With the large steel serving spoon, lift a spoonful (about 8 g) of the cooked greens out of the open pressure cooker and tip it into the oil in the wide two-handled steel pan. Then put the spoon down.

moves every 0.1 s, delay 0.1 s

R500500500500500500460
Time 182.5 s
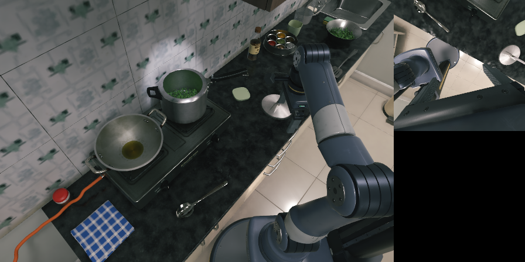C555 R571667379500600500494500600110e576615295

R497505499499498501460
R492514499497495503460
R487526498495492505460
R482537495493489508460
R476545493492486511465
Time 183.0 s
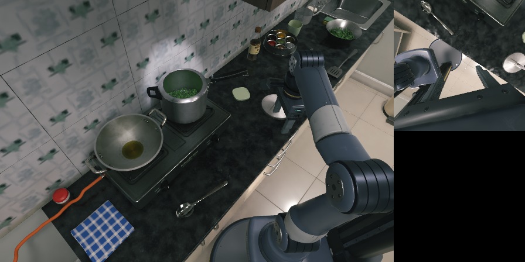C555 R565678378493599493483506598070e576614298

R473550491491485513500
R471553489491486514500
R470553488491487516500
R469553488491488517500
R469552488492489518500
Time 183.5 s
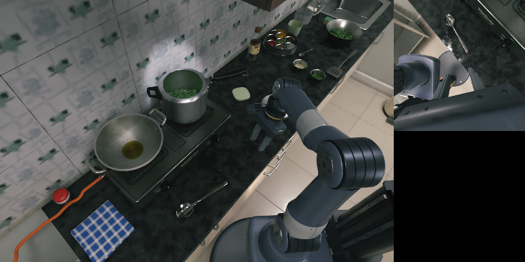C555 R550706372471591471455514588044e574616313

R469551487493491518500
R469551487493493518500
R469551487493495519500
R469549488493496519500
R471546488494498517500
